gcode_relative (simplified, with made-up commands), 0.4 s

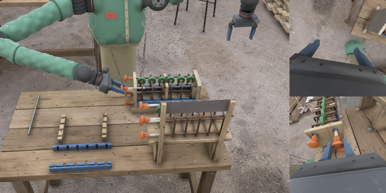R 690 -18 153, 4 86 -50, 100 -5 0, 34. L 556 605 330, 0 0 -100, 0 -100 0, 110. Base. Camera 1837 -69 1154, -73 10 -68, 13 99 2

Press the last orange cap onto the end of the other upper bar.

T1 G91 G1 X0.1 Y8.1 Z0.7 A0.0 B0.0 C0.0 S0.2
